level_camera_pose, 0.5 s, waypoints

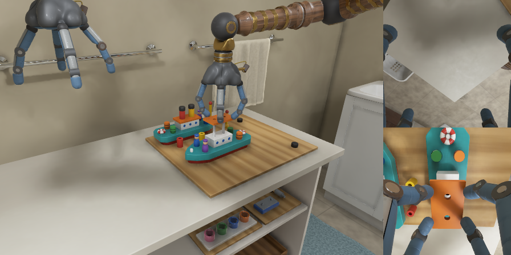R 100 338 860, 0 100 0, -16 0 -99, 68, tips 0 -43 179, 46 3 179, 3 45 179, -45 -3 179. L -318 153 679, 0 100 0, 85 0 53, 195, tips 0 110 179, 110 0 179, 0 -110 179, -110 0 179. Camera 501, 0 42 91, 100 0 0
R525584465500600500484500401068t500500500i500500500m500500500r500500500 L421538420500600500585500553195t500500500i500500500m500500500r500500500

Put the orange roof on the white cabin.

R525593465500600500484500401054t500505498i493497498m497492498r508504498
